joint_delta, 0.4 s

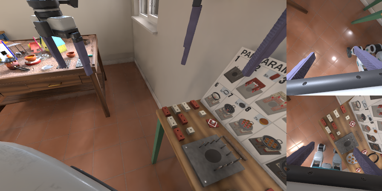R joints 138 8 -110 69 138 -98 56, 440 -30 326, 0 0 -100, 0 -100 0, 128. L joints -11 124 19 96 124 -92 16, 395 429 238, 0 0 -100, 0 -100 0, 128. Torso joints 328. Base. Head 23 43. Camera 146 32 452, 67 29 -69, 39 -92 0

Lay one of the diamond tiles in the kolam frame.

R500500500501500500500500 L501500500501500500500500 B519500500
